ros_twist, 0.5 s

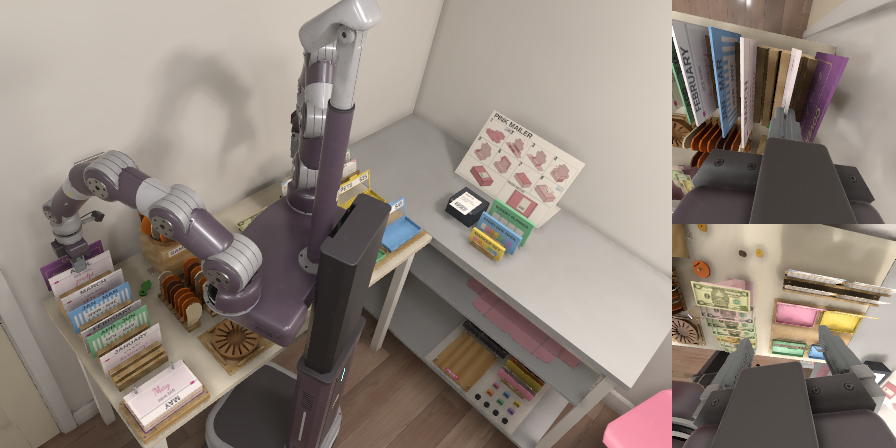R 207 -422 370, 0 1 -100, 1 -100 -1, 94. L 546 212 203, 0 1 -100, 94 -33 0, 3. Base. Camera -369 819 1434, 22 -67 -71, -89 -44 13

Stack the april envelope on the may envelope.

right_twist: {linear: {x: -0.001, y: 0.000, z: 0.000}, angular: {x: 0.00, y: 0.00, z: 0.00}}
right_gripper: {position: 0.094}
left_twist: {linear: {x: -0.014, y: 0.006, z: 0.160}, angular: {x: -0.06, y: -0.14, z: 0.00}}
left_gripper: {position: 0.000}
cmd_vel: {linear: {x: 0.000, y: 0.000}, angular: {z: 0.000}}
